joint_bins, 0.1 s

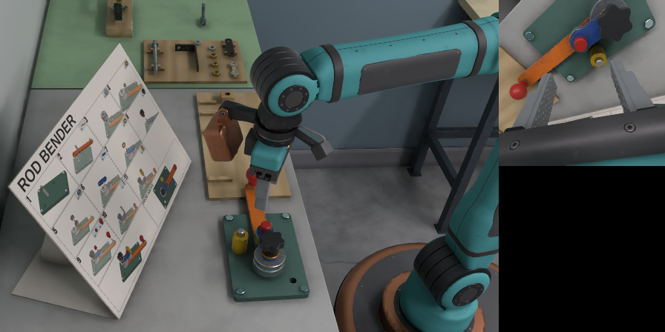R joints -26 -9 103 0 86 36, 520 218 156, 0 0 -100, 18 98 0, 60. Camera 517 1015 899, 4 -75 -66, -99 -12 9

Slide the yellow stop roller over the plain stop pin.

128 127 128 128 128 128 139
